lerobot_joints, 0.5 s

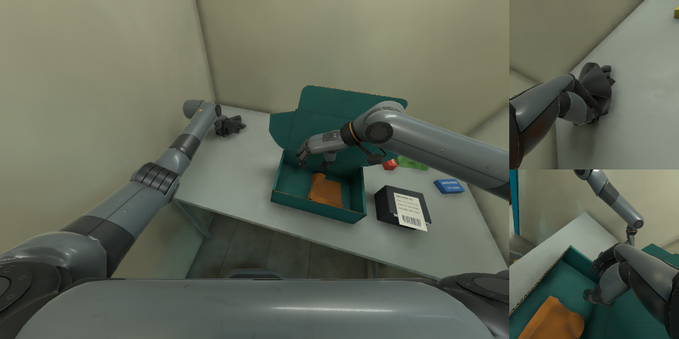R joints 26 85 -29 132 100 -55 -26, 452 -186 159, 0 0 -100, 30 96 1, 36, tips 17 21 123, 26 73 124, 6 73 125, -15 73 121. L joints 52 13 -16 43 34 -54 -12, 765 164 16, 0 -1 -100, -91 41 0, 0, tips 14 -46 122, 23 -46 123, 6 -49 125, -13 -48 121. Torso joints 672. Base. Head 0 54. Camera 121 0 597, 58 0 -81, 0 -100 0
{"right_j1.pos": 25.7, "right_j2.pos": 84.6, "right_j3.pos": -28.9, "right_j4.pos": 131.8, "right_j5.pos": 100.1, "right_j6.pos": -54.6, "right_j7.pos": -26.4, "right_grip.pos": 37, "right_thumb_x.pos": 16.8, "right_thumb_y.pos": 20.7, "right_thumb_z.pos": 123.5, "right_index_x.pos": 25.9, "right_index_y.pos": 73.0, "right_index_z.pos": 124.4, "right_middle_x.pos": 5.6, "right_middle_y.pos": 73.2, "right_middle_z.pos": 124.5, "right_ring_x.pos": -14.9, "right_ring_y.pos": 73.2, "right_ring_z.pos": 121.3, "left_j1.pos": 51.5, "left_j2.pos": 12.7, "left_j3.pos": -15.6, "left_j4.pos": 43.2, "left_j5.pos": 33.8, "left_j6.pos": -53.5, "left_j7.pos": -12.1, "left_grip.pos": 0, "left_thumb_x.pos": 14.1, "left_thumb_y.pos": -45.9, "left_thumb_z.pos": 122.0, "left_index_x.pos": 23.4, "left_index_y.pos": -45.6, "left_index_z.pos": 123.3, "left_middle_x.pos": 5.6, "left_middle_y.pos": -48.8, "left_middle_z.pos": 124.8, "left_ring_x.pos": -12.6, "left_ring_y.pos": -47.8, "left_ring_z.pos": 121.2, "t1.pos": 672.3, "forward.pos": 0.0, "left.pos": 0.0, "turn_left.pos": 0.0, "pan.pos": 0.1, "tilt.pos": 54.4}

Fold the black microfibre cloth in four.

{"right_j1.pos": 25.7, "right_j2.pos": 84.6, "right_j3.pos": -28.9, "right_j4.pos": 131.8, "right_j5.pos": 100.1, "right_j6.pos": -54.6, "right_j7.pos": -26.4, "right_grip.pos": 38, "right_thumb_x.pos": 16.8, "right_thumb_y.pos": 21.0, "right_thumb_z.pos": 123.5, "right_index_x.pos": 25.7, "right_index_y.pos": 72.4, "right_index_z.pos": 124.4, "right_middle_x.pos": 5.6, "right_middle_y.pos": 72.8, "right_middle_z.pos": 124.5, "right_ring_x.pos": -14.7, "right_ring_y.pos": 72.8, "right_ring_z.pos": 121.2, "left_j1.pos": 47.3, "left_j2.pos": 14.3, "left_j3.pos": -14.4, "left_j4.pos": 54.3, "left_j5.pos": 31.7, "left_j6.pos": -60.0, "left_j7.pos": -9.2, "left_grip.pos": 0, "left_thumb_x.pos": 21.5, "left_thumb_y.pos": -75.4, "left_thumb_z.pos": 105.6, "left_index_x.pos": 21.7, "left_index_y.pos": -28.3, "left_index_z.pos": 113.8, "left_middle_x.pos": 5.6, "left_middle_y.pos": -37.3, "left_middle_z.pos": 118.6, "left_ring_x.pos": -13.1, "left_ring_y.pos": -48.3, "left_ring_z.pos": 121.2, "t1.pos": 672.2, "forward.pos": 0.0, "left.pos": 0.0, "turn_left.pos": 0.0, "pan.pos": 0.1, "tilt.pos": 54.3}
